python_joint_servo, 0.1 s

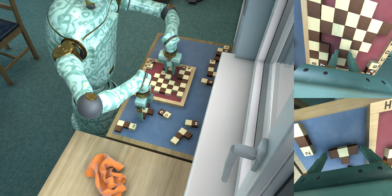R joints 113 49 -117 125 107 -83 96, 426 -207 23, 0 0 -100, -5 100 0, 105. L joints 83 21 -76 103 116 -125 32, 478 55 44, 0 0 -100, -100 0 0, 28. Torso joints 213. Base. Camera 756 -946 1100, -25 58 -78, 94 33 -5
right.servo_j([1.969, 0.859, -2.038, 2.177, 1.872, -1.450, 1.683])
right.gripper.move(0.105)
left.servo_j([1.449, 0.367, -1.318, 1.797, 2.028, -2.188, 0.554])
left.gripper.move(0.028)
torso.move(0.213)
base.move(0.000, 0.000, 0.000)

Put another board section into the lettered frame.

right.servo_j([1.965, 0.858, -2.039, 2.176, 1.865, -1.448, 1.684])
left.servo_j([1.441, 0.362, -1.323, 1.800, 2.016, -2.183, 0.558])
left.gripper.move(0.000)
